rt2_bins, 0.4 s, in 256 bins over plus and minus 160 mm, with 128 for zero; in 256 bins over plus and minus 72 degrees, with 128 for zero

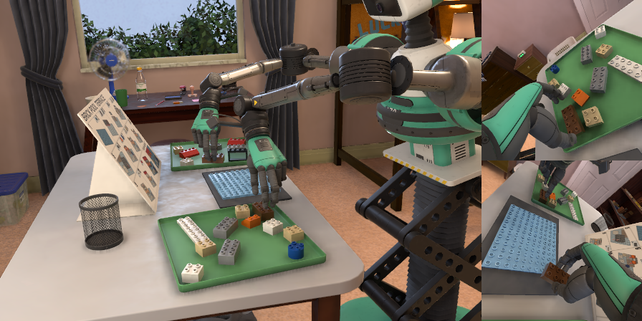R 551 -297 70, -1 -1 -100, 42 91 -1, 25, tips 15 26 124, 23 66 125, 5 67 125, -10 41 57, -22 40 52. L 514 36 57, 0 1 -100, 3 -100 -1, 71, tips 15 -4 124, 23 -90 126, 6 -90 125, -10 -40 66, -21 -39 60. Base. Camera 830 966 459, -26 -92 -30, -96 29 -4

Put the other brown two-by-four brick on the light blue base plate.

0 123 185 115 128 128 161 227 128 128 128 128 128 128 128 128 128 128 129 128 128 129 127 128 128 128 128 128 128 67 128 128 128 128 128 128 128 128 128 128 128 128 128 128 128 128 128 128
